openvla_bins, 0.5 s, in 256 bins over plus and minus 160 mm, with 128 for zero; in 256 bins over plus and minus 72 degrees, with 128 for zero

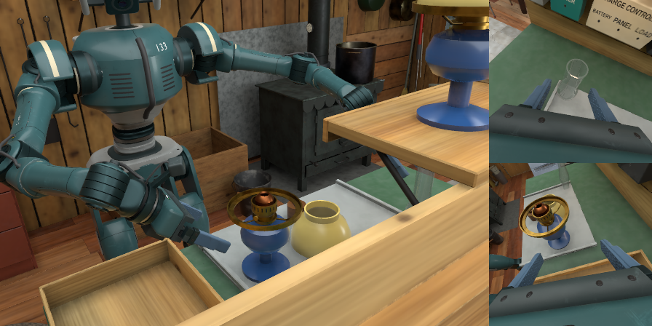R -67 120 756, 70 40 59, 48 35 -80, 110. L 407 10 1021, 56 81 -19, -69 33 -65, 72. Base. Camera 642, -4 -90 -42

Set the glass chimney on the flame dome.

128 128 128 128 128 128 255 142 154 120 128 128 128 166 128 128 128
